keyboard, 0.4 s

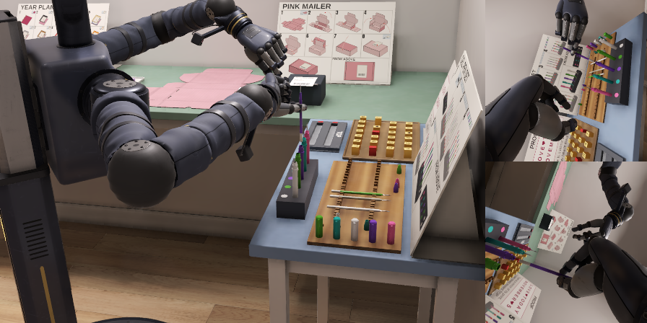R 100 403 1225, 80 31 51, -52 -7 85, 0, tips 15 37 124, 16 54 126, 7 44 67, -10 41 60, -21 40 54. L 61 389 1411, 48 87 -1, -41 23 88, 9, tips 15 -30 124, 15 -63 125, 6 -44 74, -10 -40 66, -21 -39 60. Base. Camera 615, -2 39 92, 100 5 0

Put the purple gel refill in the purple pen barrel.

R> f5 s1 i1 j1
